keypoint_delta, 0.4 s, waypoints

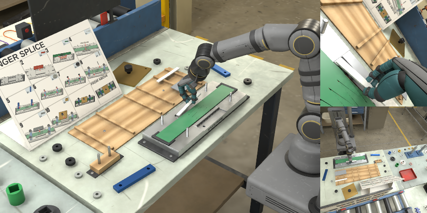R 83 901 1298, 23 97 -2, -72 18 67, 9, tips 13 27 105, 20 49 106, 5 50 105. Base. Camera 953, -1 58 81, 100 2 0

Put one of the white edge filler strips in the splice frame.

R508506493476506518491499507t502512497i499494498m500495498 B500500500
